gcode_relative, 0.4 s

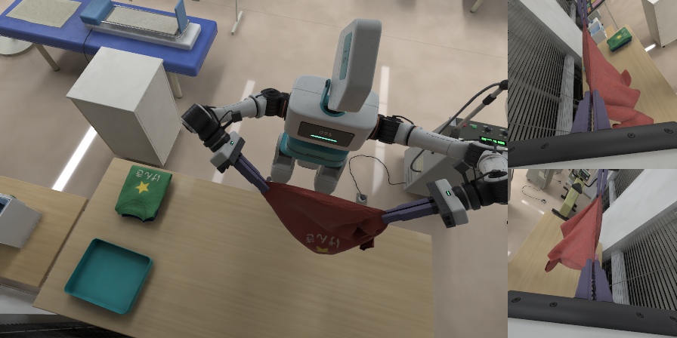R 500 -160 1356, 29 80 -53, 87 2 50, 3. L 494 180 1356, 33 -78 -53, -87 -2 -50, 5. Base. Camera 827 -117 2100, -44 -10 -89, -27 96 2

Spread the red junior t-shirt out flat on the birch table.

T1 G91 G1 X0.0 Y0.0 Z0.0 A0.0 B0.0 C0.0 S5.2
T2 G91 G1 X0.0 Y6.7 Z0.2 A0.0 B0.0 C0.0 S6.3
